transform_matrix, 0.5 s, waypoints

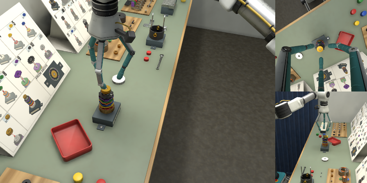R 607 -106 181, 0 0 -100, 81 59 0, 53, tips 0 -33 199, 29 17 200, -28 16 200. Base. Camera 377 392 643, 19 -70 -68, -95 -31 5
matrix: -0.587 0.810 0.001 0.607 0.810 0.587 -0.001 -0.106 -0.001 0.000 -1.000 0.181; gripper: 0.053; thumb: 0.000 -0.033 0.199; index: 0.029 0.017 0.200; middle: -0.028 0.016 0.200
base: 0.000 0.000 0.000

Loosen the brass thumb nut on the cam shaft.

matrix: -0.515 0.857 -0.003 0.618 0.857 0.515 0.001 -0.117 0.002 -0.002 -1.000 0.129; gripper: 0.027; thumb: 0.000 -0.020 0.198; index: 0.014 0.009 0.197; middle: -0.014 0.008 0.197
